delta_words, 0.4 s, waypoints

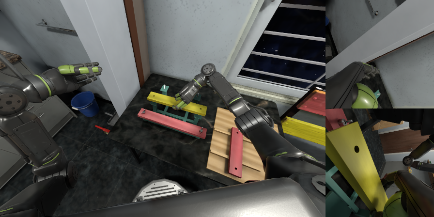R 81 514 441, -59 78 23, -37 -1 -93, 49, tips 14 18 124, 24 82 125, 6 83 125, -10 43 56, -22 42 51. L -217 232 351, 87 11 49, 48 -40 -78, 96, tips 15 12 123, 21 -106 124, 4 -106 125, -13 -107 122, -28 -104 102. Base. Head -8 52. Camera 665, 0 79 61, 100 0 0

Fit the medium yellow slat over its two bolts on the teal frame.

R right 1 down 9 tipaway 0 close 15t503541485i498475495m499480495r500500500l500500500 L right 0 tipaway 0 B500500500
